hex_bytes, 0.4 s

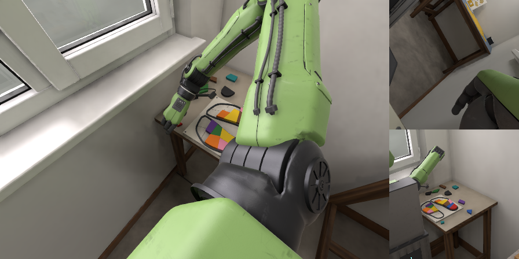R -92 495 352, -38 92 7, -38 -8 -92, 23, tips 15 20 125, 15 73 125, 6 44 74, -10 40 66. Base. Head -49 56. Camera 556, 0 82 57, 100 0 0

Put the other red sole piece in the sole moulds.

7AC57A893963935B93C30800800800800800800800800800800800800800800800800800
